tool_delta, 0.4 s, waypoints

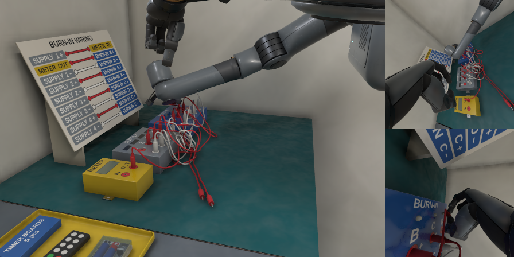R -61 348 1217, 56 71 43, -53 -10 84, 0, tips 17 35 107, 25 57 109, 6 44 67, -13 40 59. L -57 119 697, -16 99 5, 21 9 -97, 7, tips 17 -30 108, 25 -63 109, 6 -44 75, -13 -40 66. Base. Camera 424, 0 35 94, 100 0 0

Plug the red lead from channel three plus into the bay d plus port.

R484501489501501502500t502510496i499491495m500501497r500502498 L500500500500500500501t500500500i500500500m500500500r500500500 B500500500
